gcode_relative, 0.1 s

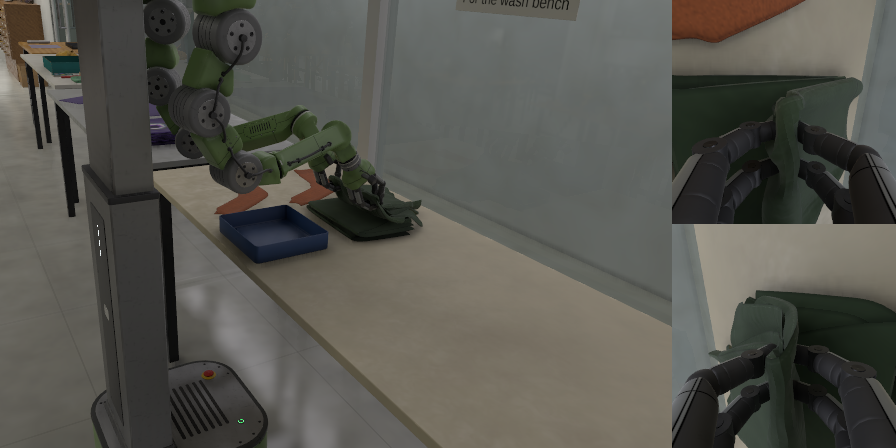R 548 -154 895, 58 0 -82, -82 0 -58, 2, tips 19 -10 144, 18 8 143, -18 9 143, -18 -11 145. L 546 29 894, 57 0 -82, 82 0 57, 1, tips 18 10 144, 18 -7 143, -18 -8 143, -18 9 144. Base. Camera -434 -1394 1459, 53 76 -38, 83 -55 6

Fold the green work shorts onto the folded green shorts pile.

T1 G91 G1 X-4.5 Y0.1 Z-4.4 A0.1 B-0.3 C0.5 S0.0
T2 G91 G1 X-4.9 Y0.1 Z-3.1 A0.0 B0.0 C0.0 S0.0
